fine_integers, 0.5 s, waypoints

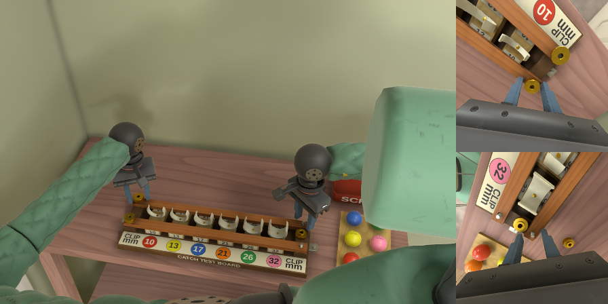R 624 -15 66, 0 0 -100, 86 51 0, 37. L 741 426 66, 0 0 -100, -20 98 0, 37. Base. Camera -148 223 1022, 74 -4 -67, -6 -100 -1
62424,-1549,6647,15496,27298,-39,3663,74097,42591,6647,3141,-31239,36,3728,0,0,0

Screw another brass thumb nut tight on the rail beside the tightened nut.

62530,-1515,6697,-1380,31430,-57,3663,74071,42542,6550,19253,-24806,-19,3781,-1,1,2
